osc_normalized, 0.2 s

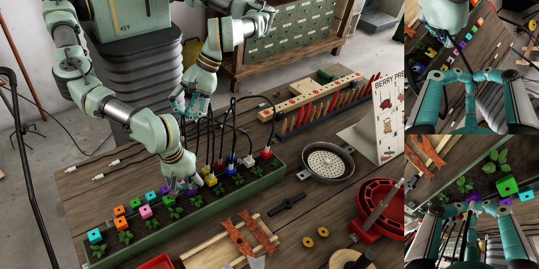R 659 -92 124, 0 28 -96, -90 -41 -12, 13, tips 0 -15 145, 13 7 145, -12 8 145. L 546 -43 268, 0 -47 -88, -30 -84 45, 2, tips 0 11 132, 6 -4 132, -5 -6 131. Base. Camera 1109 -311 802, -62 36 -70, 50 86 0

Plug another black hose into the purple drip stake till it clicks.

[0.000, 0.000, 0.000, 0.000, 0.000, 0.000, 0.64, 0.000, -0.034, 0.006, 0.040, 0.027, 0.006, -0.033, 0.018, 0.006, 0.000, 0.000, 0.000, 0.000, 0.000, 0.000, 1.00, 0.000, 0.000, 0.000, 0.000, 0.000, 0.000, 0.000, 0.000, 0.000, 0.000, 0.000, 0.000]
